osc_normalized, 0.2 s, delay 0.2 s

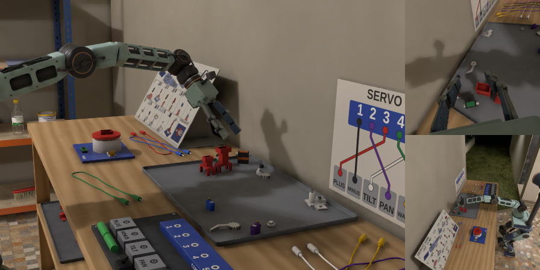R 828 -13 136, 41 -56 -72, -80 -60 1, 69. Base. Camera 93 -1447 540, 39 88 -25, 91 -40 1

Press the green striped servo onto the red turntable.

[0.000, 0.000, 0.000, 0.000, 0.000, 0.000, 0.00, 0.005, 0.126, 0.000]
